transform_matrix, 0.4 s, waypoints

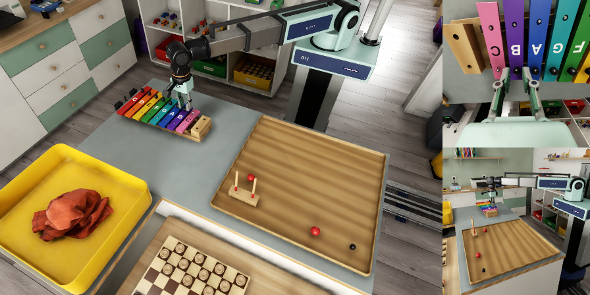R 633 -421 78, 0 0 -100, -3 -100 0, 24. Camera 1326 92 812, -58 -29 -76, -45 89 0
matrix: 0.999 -0.032 0.003 0.633 -0.032 -0.999 -0.001 -0.421 0.003 0.001 -1.000 0.078; gripper: 0.024

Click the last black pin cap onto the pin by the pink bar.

matrix: 0.993 0.114 0.000 0.685 0.114 -0.993 -0.004 -0.274 0.000 0.004 -1.000 0.107; gripper: 0.027
